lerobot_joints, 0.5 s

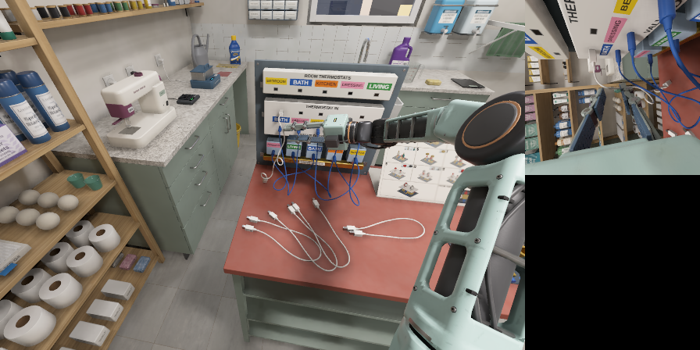R joints 28 45 30 83 66 59 -44, 685 161 260, 33 90 -27, 16 -34 -93, 34. Torso joints 370. Base. Camera 4 149 636, 76 13 -64, 17 -99 0
{"j1.pos": 28.4, "j2.pos": 45.3, "j3.pos": 29.6, "j4.pos": 83.5, "j5.pos": 65.6, "j6.pos": 59.0, "j7.pos": -44.0, "grip.pos": 25, "t1.pos": 370.0, "forward.pos": 0.0, "left.pos": 0.0, "turn_left.pos": 0.0}

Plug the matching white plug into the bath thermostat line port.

{"j1.pos": 11.8, "j2.pos": 41.6, "j3.pos": 20.0, "j4.pos": 71.4, "j5.pos": 35.9, "j6.pos": 64.4, "j7.pos": -39.4, "grip.pos": 25, "t1.pos": 370.0, "forward.pos": 0.1, "left.pos": 0.0, "turn_left.pos": 0.0}
